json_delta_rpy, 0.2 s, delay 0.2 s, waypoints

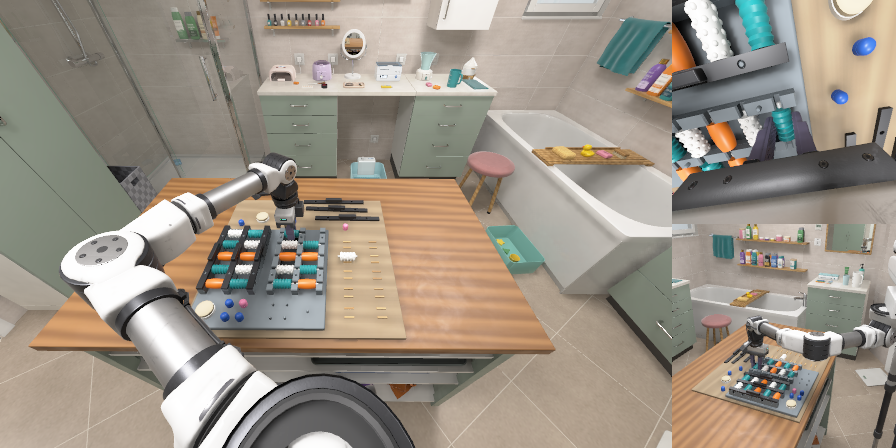R 784 39 46, 0 -1 -100, 99 -17 0, 24. Base. Camera 251 -13 589, 71 -11 -70, -16 -99 0

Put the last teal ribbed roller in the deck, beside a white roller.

{"arm": {"position": {"x": 0.1, "y": -0.2, "z": -0.4}, "rotation": {"roll": -0.2, "pitch": 0.0, "yaw": -0.1}, "grip": 0.28}, "base": {"forward": -0.1, "left": -0.4, "turn_left": 0.0}}
